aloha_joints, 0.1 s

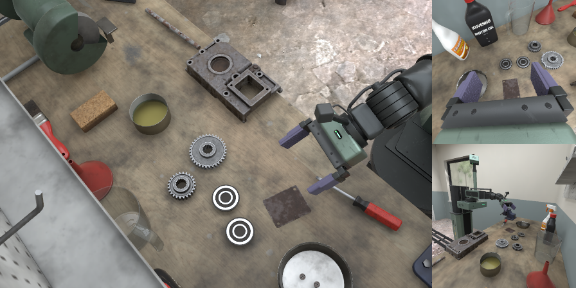R joints 9 61 61 -16 -30 -162, 719 -129 216, 84 -27 -48, -30 -95 0, 94. Torso joints 714. Camera 997 36 919, -24 -39 -89, -74 66 -9
[0.155, 0.061, 0.061, -0.271, -0.520, -2.835, 1.00, 0.714]

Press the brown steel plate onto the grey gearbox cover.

[0.155, 0.061, 0.061, -0.269, -0.522, -2.836, 1.00, 0.686]
